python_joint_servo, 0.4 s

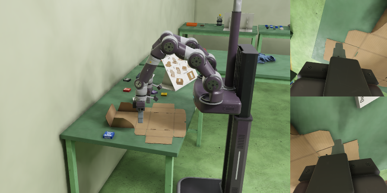R joints -1 47 14 99 -25 23 30, 450 -215 44, -2 -16 -99, -10 -98 16, 0. L joints -1 37 15 101 -21 29 24, 452 220 106, 0 17 -99, 9 -98 -17, 0. Torso joints 730. Base. Camera 239 1926 965, 10 -92 -38, -99 -11 0
right.servo_j([-0.023, 0.822, 0.252, 1.723, -0.428, 0.400, 0.526])
right.gripper.move(0.000)
left.servo_j([-0.019, 0.645, 0.262, 1.761, -0.358, 0.512, 0.421])
left.gripper.move(0.000)
torso.move(0.730)
base.move(0.000, 0.000, 0.000)

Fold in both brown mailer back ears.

right.servo_j([-0.023, 0.818, 0.254, 1.728, -0.430, 0.398, 0.529])
left.servo_j([-0.019, 0.640, 0.264, 1.766, -0.360, 0.509, 0.422])
base.move(0.001, 0.000, 0.000)
